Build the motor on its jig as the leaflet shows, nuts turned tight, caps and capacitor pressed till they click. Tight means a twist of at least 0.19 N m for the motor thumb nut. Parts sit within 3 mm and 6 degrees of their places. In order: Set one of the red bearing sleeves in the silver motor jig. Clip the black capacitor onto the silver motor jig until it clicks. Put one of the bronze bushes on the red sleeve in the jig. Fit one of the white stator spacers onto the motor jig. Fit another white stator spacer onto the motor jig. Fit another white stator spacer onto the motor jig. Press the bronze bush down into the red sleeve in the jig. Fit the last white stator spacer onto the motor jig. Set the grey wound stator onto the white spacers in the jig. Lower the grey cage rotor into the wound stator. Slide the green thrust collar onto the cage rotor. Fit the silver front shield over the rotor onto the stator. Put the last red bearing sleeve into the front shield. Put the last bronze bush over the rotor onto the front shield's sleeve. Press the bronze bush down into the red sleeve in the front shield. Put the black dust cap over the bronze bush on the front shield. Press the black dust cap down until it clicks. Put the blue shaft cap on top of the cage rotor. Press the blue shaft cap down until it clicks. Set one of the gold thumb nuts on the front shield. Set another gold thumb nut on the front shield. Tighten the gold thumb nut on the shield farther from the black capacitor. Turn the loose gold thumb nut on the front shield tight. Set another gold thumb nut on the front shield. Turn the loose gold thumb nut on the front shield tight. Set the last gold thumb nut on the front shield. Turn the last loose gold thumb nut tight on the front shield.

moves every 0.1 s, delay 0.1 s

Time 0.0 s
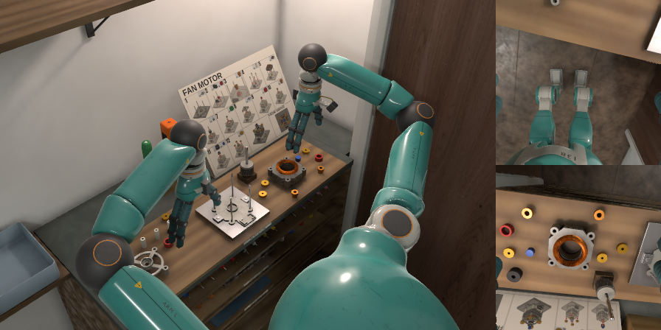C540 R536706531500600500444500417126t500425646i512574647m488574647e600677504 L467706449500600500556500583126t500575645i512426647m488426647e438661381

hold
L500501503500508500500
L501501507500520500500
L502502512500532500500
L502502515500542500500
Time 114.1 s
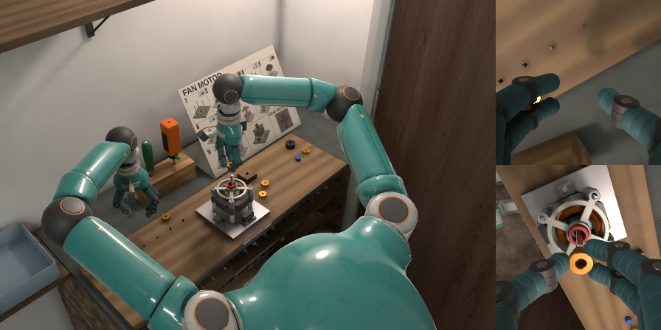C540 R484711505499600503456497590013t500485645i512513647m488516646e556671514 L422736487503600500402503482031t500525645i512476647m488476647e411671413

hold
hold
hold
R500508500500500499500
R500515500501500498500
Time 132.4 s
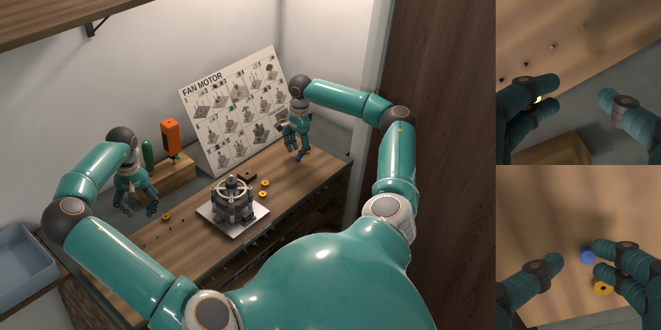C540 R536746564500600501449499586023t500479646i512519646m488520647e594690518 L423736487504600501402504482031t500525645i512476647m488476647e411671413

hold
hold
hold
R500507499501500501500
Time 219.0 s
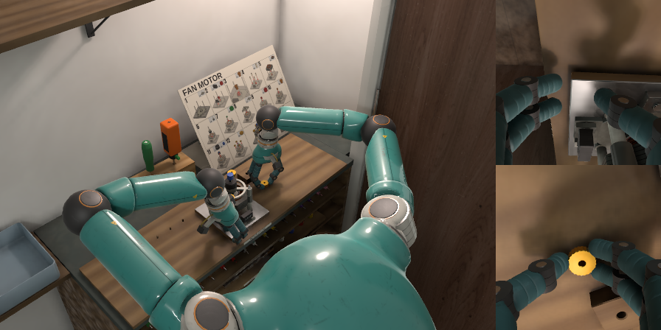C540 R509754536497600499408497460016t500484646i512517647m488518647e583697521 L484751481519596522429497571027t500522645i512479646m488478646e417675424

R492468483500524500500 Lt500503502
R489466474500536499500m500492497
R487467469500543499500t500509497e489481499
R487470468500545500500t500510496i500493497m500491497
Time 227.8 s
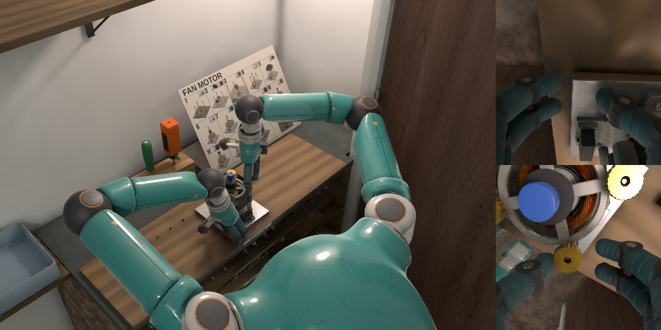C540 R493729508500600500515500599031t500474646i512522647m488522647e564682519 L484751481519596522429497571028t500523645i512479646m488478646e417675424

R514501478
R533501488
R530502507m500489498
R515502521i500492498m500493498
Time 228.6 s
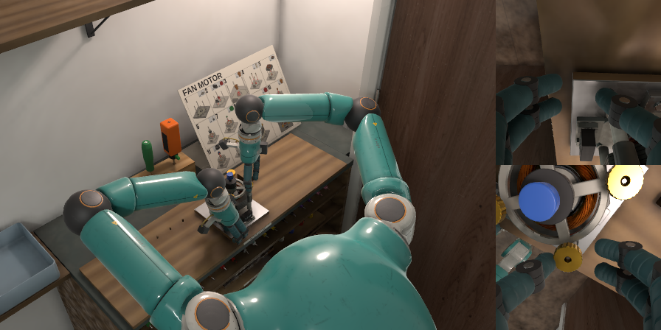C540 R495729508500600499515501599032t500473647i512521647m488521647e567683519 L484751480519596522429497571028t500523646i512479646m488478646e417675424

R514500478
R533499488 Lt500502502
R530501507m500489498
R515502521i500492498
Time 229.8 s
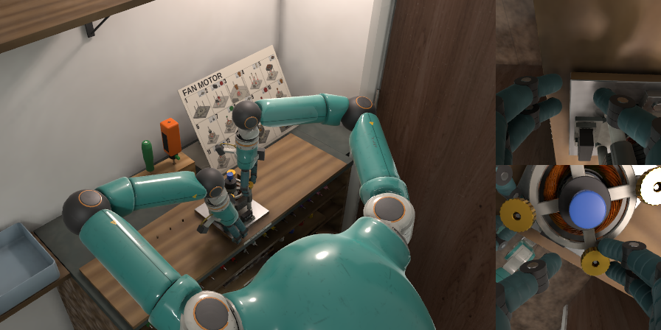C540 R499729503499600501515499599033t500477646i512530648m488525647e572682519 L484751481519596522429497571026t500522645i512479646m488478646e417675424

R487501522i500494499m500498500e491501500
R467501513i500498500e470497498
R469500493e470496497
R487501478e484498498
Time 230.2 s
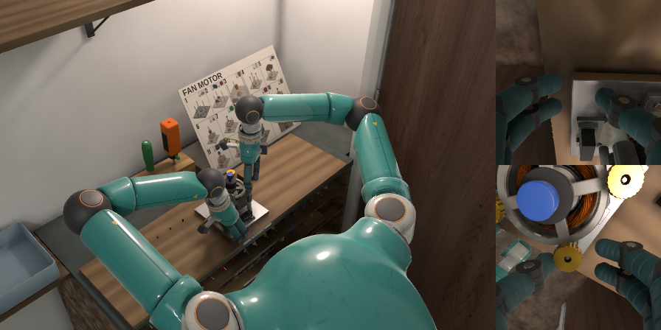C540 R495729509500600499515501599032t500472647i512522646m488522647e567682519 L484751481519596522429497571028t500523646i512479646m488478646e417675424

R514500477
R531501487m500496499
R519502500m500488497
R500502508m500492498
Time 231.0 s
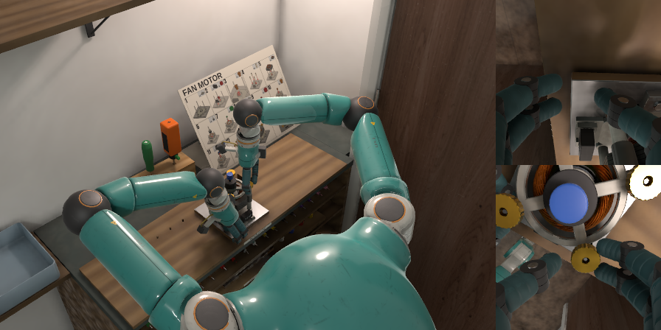C540 R496729505500600500516500599028t500477646i512523647m488521646e568682519 L484751481519596522429497571027t500522646i512479646m488478646e417675424

R501500501i500495499
R508500505500501500500
R511499510
R493500514i500497499
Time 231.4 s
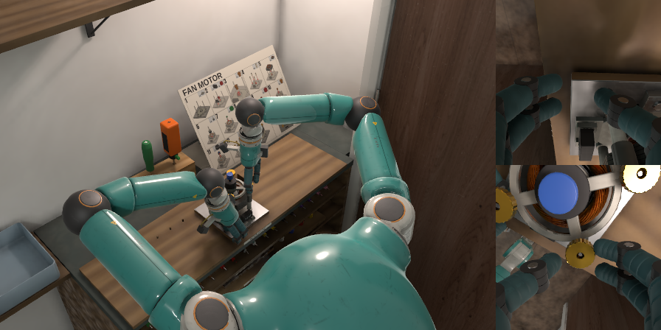C540 R499729507500600500516500599026t500477646i512519646m488522646e571682519 L484751481519596522429497571027t500522646i512479646m488478646e417675424

R472501513i500502500
R471501497i500504500
R488501480i500504501
R515500478
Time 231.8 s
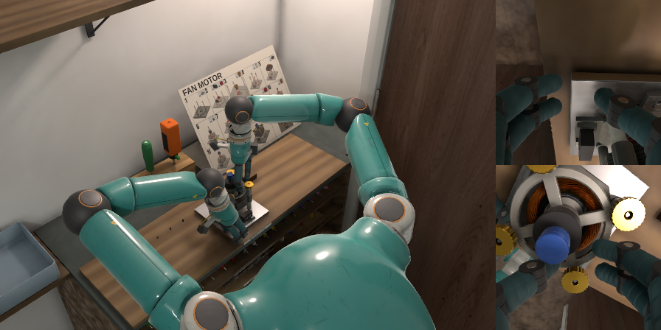C540 R491729505500600500516500599028t500477646i512521646m488523647e563683519 L484751481519596522429497571026t500522645i512479646m488478646e417675424

R533500489m500499500
R530501507m500490499e530498501
R514501522m500493499e517498500
R486500523i500495499m500498500
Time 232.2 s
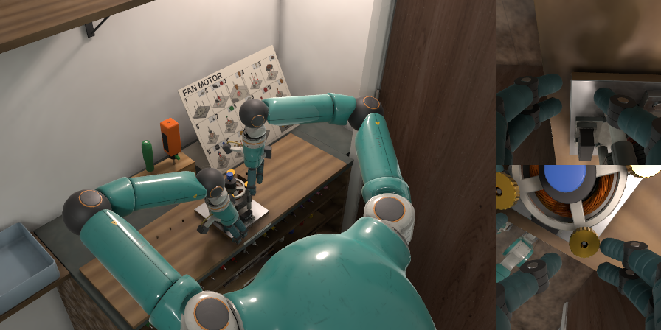C540 R501729507500600500516500599029t500477646i512524647m488522647e573682519 L484751481519596522429497571027t500523646i512479646m488478646e417675424

R467501512i500498500
R467501494501501501500 Lt500501501
R485502479t500507498
R514500478t500502499
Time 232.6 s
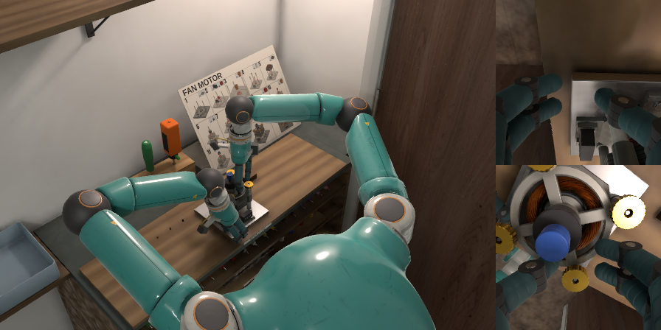C540 R491729507500600500517500599028t500476646i512522647m488521647e564682519 L484751481519596522429497571027t500522645i512479646m488478646e417675424

R531500487
R519501500m500490498
R500502509499497498500m500491497
R492501509500483499500i500492498m500497499
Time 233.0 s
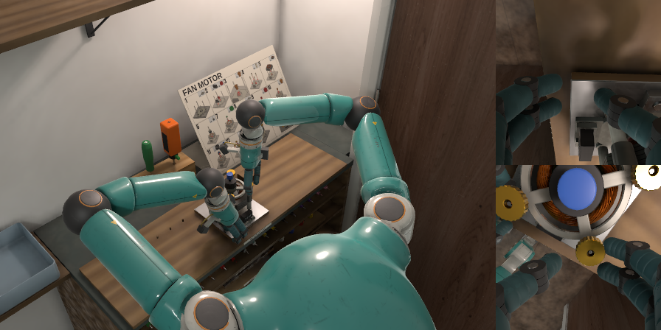C540 R497729504500600500515500599029t500477645i512525648m488522647e568682519 L484751481519596522429497571027t500523645i512479646m488478646e417675424

R495501504500466499500m500501500
R499500501499458500500i500499499e500504501
R500500501499459500500
R500500501500475500500i500501500
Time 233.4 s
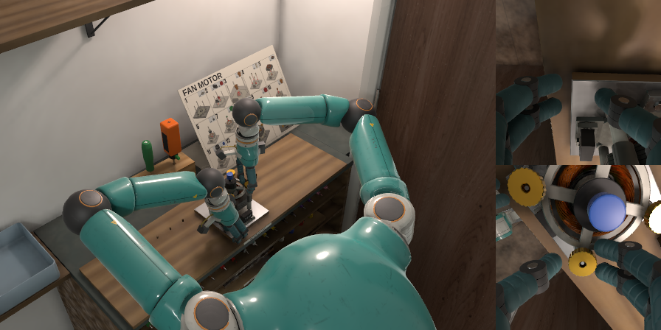C540 R496729505500600500468500595027t500477645i512521646m488522646e567684519 L484751481519596522429497571027t500523645i512479646m488478646e417675424

R500502501500491500500
hold
R499500501
R499500500
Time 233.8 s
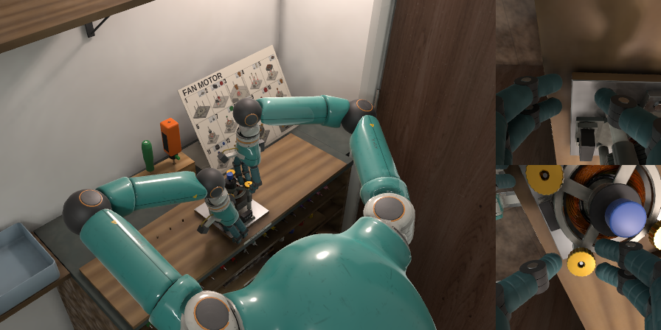C540 R496729505500600500454500589028t500477645i512522646m488522646e567685520 L484751481519596522429497571027t500523645i512479646m488478646e417675424

R501501500503500501500
R502501500505500502500
hold
hold
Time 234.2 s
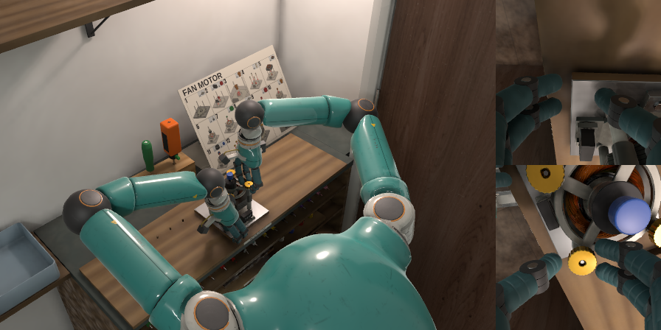C540 R496729505498600505454495589028t500477645i512522646m488522646e569684520 L484751481519596522429497571027t500523645i512479646m488478646e417675424

R500501501
R500501501500500500500t500504500i500496500m500495500
hold
Rt500504500i500496500
Rt500504500i500496500m500495500
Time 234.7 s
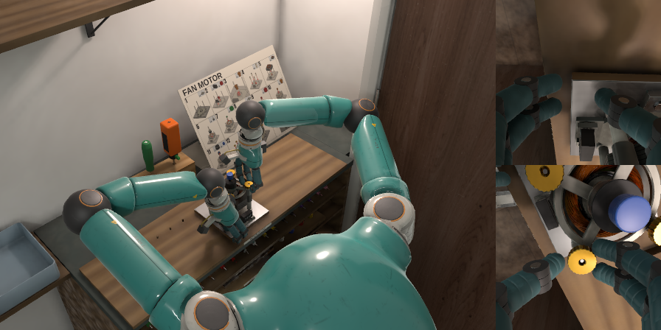C540 R496729505498600505454495589022t500481645i512519646m488519647e569684520 L484751481519596522429497571027t500523645i512479646m488478646e417675424

Rt500504500i500501500m500501500 Lt500501501
Rt500504500i500501500m500501500
Rt500502499i500497499m500497499
Rt500505498i500493498m500492498 Lt500501502
Rt500507497i500490497m500490497
hold
Rt500508497
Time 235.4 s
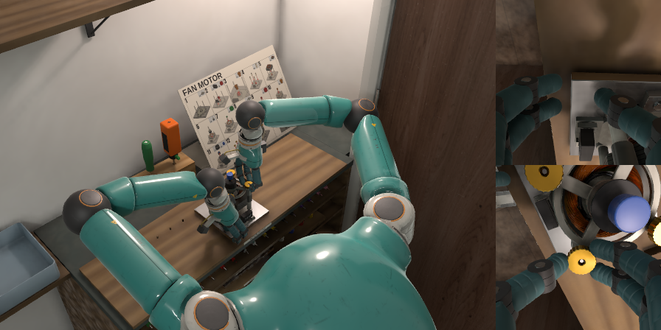C540 R496729506498600505454495589016t500484645i512517646m488517646e569684520 L484751481519596522429497571027t500522646i512479646m488478646e417675424

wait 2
Rt500517492i500486495m500485494
R500500500500503500500t500528485i500477490m500476490
R500500500500517500500t500532480i500473487m500472486
R499500500500532500500e497493498
R499500500500539500500
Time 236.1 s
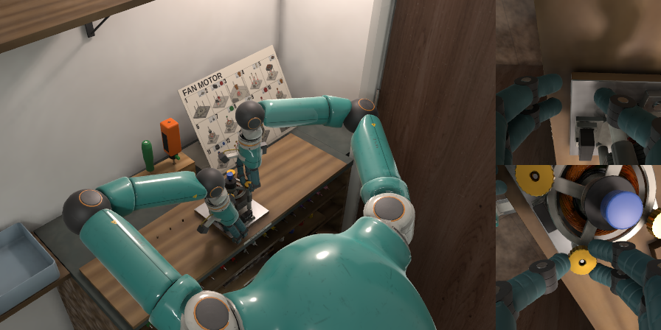C540 R496729505499600505476495597013t500486644i512516646m488516646e568683519 L484751481519596522429497571027t500522646i512479646m488478646e417675424

R499499501500541500500
R499500501500542500500t500530482 Lt500501501
R500500501500539500500
R500500501500525500500
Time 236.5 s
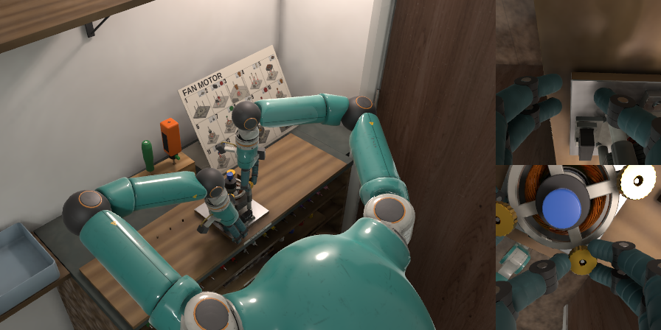C540 R496729505501600505527495596013t500486644i512516646m488516646e567682519 L484751481519596522429497571027t500522646i512479646m488478646e416676424

hold
hold
Lt500502501
R501499501500501499500t500524487i500479491m500479491 L499512496
Rt500509497i500493498m500492498 L499509497
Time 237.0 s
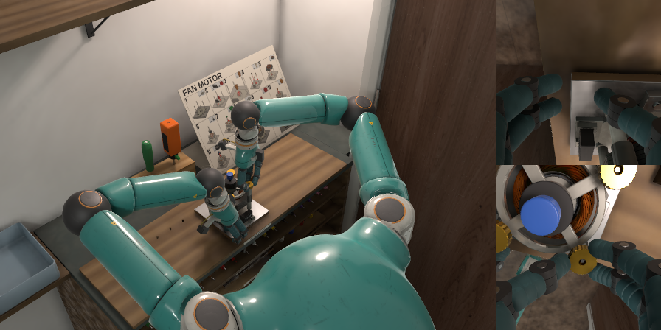C540 R496729505502600505541495591014t500486644i512516646m488516646e566681519 L484751481519596522429497571027t500522645i512479646m488478646e417676424

Rt500499500i500501500m500501500 L498505498
R501498500t500498500i500502500m500502500 L498502498
Rt500498500i500503500m500503500 L499499498
Rm500503500 L498493498
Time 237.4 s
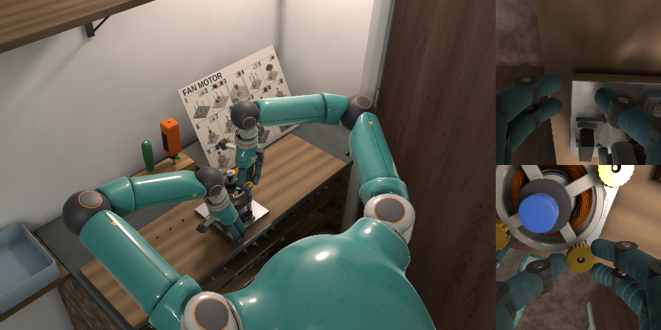C540 R496729505503600505542495591020t500482645i512519646m488518646e566681519 L484751480519596520429499571028t500523646i512479646m488478646e416676423

R499498500t500500499 L496485497
R500493500 L491478491t500499499
R501488501 L486474487499499500500
R507486508t500499500 L490470493497493499500
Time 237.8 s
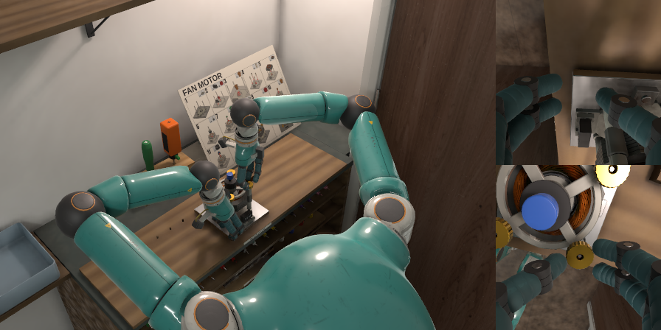C540 R496727505503600505542495591021t500482644i512520646m488520646e566680518 L481744478519596520429500570028t500523646i512479646m488478646e415673420

R514488518499500500500t500497501i500501500m500501500 L498469504494485498500e508480498
R523490528499500501500 L503470514490472498500e517478509
R529493535499500501500t500497501 L505472520487461498500e524478516
R532495537499500500500 L505478521486456499500
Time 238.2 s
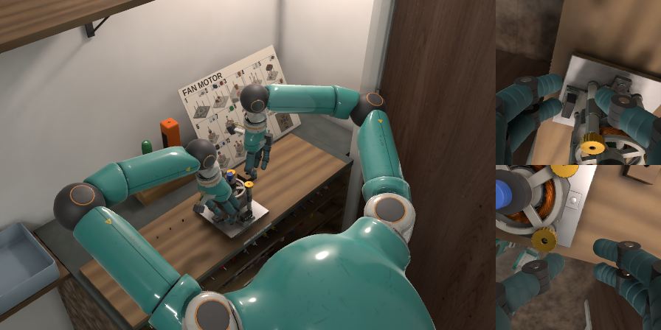C540 R503721514502600504542496591024t500479645i512521646m488521646e573678518 L480731480517597515411509545027t500523645i512479646m488478646e417665418

R532496538498500500500 L505482521487455500500
R531497538 L504488520489456500500
R531497538499500501500 L504492519490459501500
R530498535e522498495 L503499515493468502500
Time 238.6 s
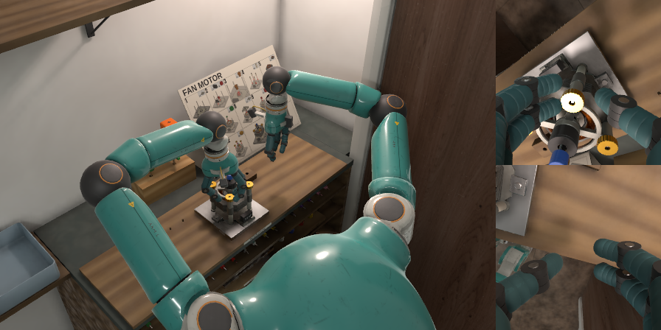C540 R517720531501600501542498591026t500478645i512521646m488521646e586680518 L482724489511599506403512480027t500523645i512479646m488478646e428659426

R528498532499500500500 L503504510496478502500
R521498525 L501504505498489501500
R514500518
R507500509
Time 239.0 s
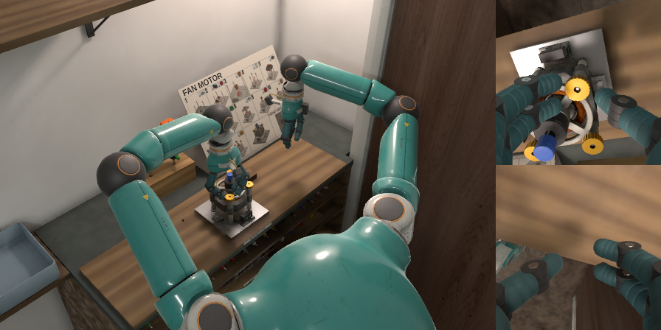C540 R528719544501600500542500591026t500478645i512521646m488521646e594680516 L483724492508600502412508453027t500523645i512479646m488478646e435657431

hold
hold
hold
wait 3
R500500499
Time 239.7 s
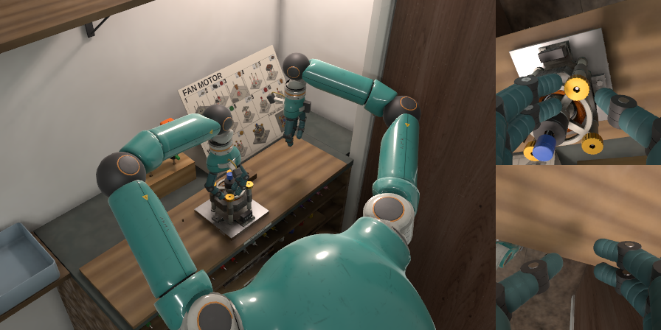C540 R529719544501600500542499591026t500478645i512521646m488521646e594680516 L483724492508600502412508453027t500523645i512479646m488478646e435657431

hold
hold
hold
L500506500500500502500
L499511500500501503500
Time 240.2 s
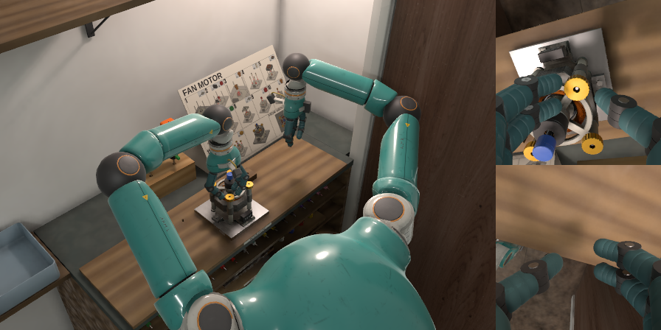C540 R529719544501600500542499591026t500478645i512521646m488521646e594680516 L483724492508600502412508453027t500523645i512479646m488478646e435657431

L500511500
L500508500500500501500
hold
hold
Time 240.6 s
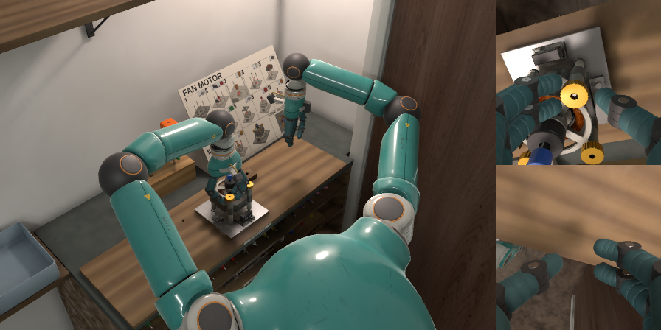C540 R529719544501600500542499591026t500478645i512521646m488521646e594680516 L482729492505600502411505454027t500523645i512479646m488478646e436658432

hold
Lt500495500i500504500m500504500
hold
Lt500495500i500504500m500504500
Lt500495500i500505500m500499500
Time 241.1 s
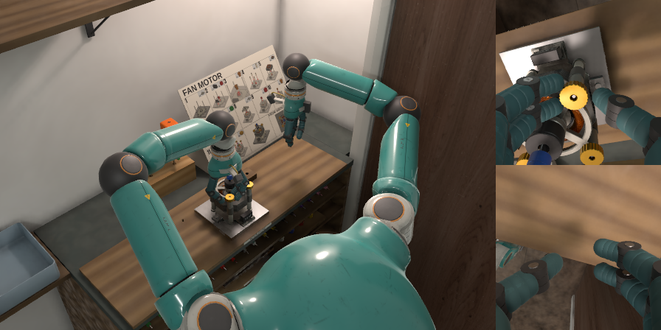C540 R529719544501600500542499591026t500478645i512521646m488521646e594680516 L482729492505600502411505454021t500519645i512481646m488480647e436658432

Lt500495500i500499500m500499500
R500500500 Lt500499500i500501500m500501500
Lt500496498i500504499m500505499
Lt500493497i500508498m500508498
Lt500491496i500509497m500508497
Lt500495498i500506498m500505499
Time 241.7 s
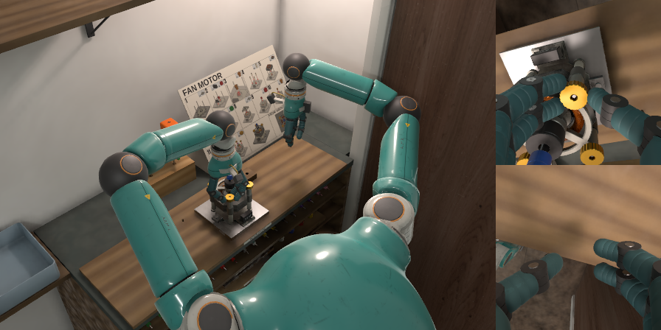C540 R529719544501600500542499591026t500478645i512521646m488521646e594680516 L482729492505600502411505454017t500516645i512483647m488481647e436658432

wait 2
Lt500488495i500510497m500509497
L499500500500503500500t500480491i500516494m500516494
L499500500500516500500t500476488i500519492m500519492
L499500501500528500500t500476488i500520492m500520492
L500500500500522500500t500475486i500522490m500521491
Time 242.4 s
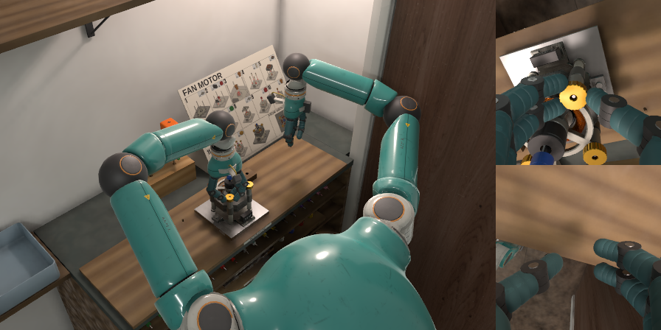C540 R529719544501600500542499591026t500478645i512521646m488521646e594680516 L482729492505600502407505463015t500514645i512483646m488482646e435659432

Lt500473484i500525488m500523490
Lt500470482i500527487m500526489
L500500500500501500500t500468480i500528486m500527487
hold
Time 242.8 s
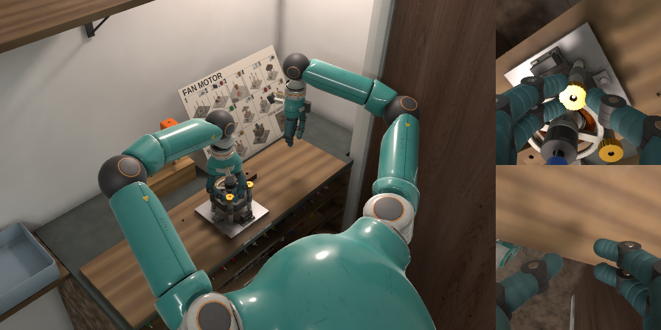C540 R529719544501600500542499591026t500478645i512521646m488521646e594680516 L482729493505600501402505481014t500514644i512483646m488483646e435661433

hold
L500499500t500476487i500522491m500521492
L500498500t500491497i500508498m500507498
Lt500501500i500499500m500499500
Lt500502500i500498500m500498500
Lt500503499i500497499m500497499
L500498500
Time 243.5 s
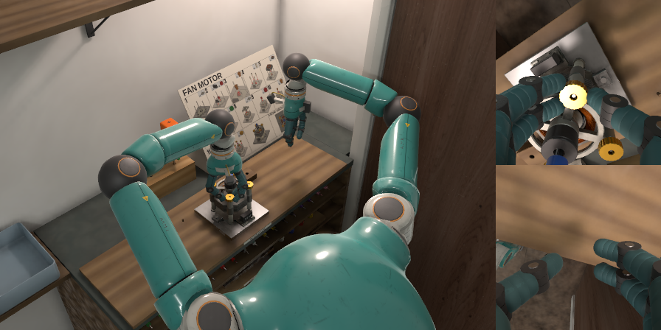C540 R529719544501600500542499591026t500478645i512521646m488521646e594680516 L482728493505600501402505481019t500516645i512481647m488480647e435661433

L500492500m500498500
L499486500500502500500t500503500i500499500
L496481504500513500500t500504501m500500501
L492479510500525501500t500504501
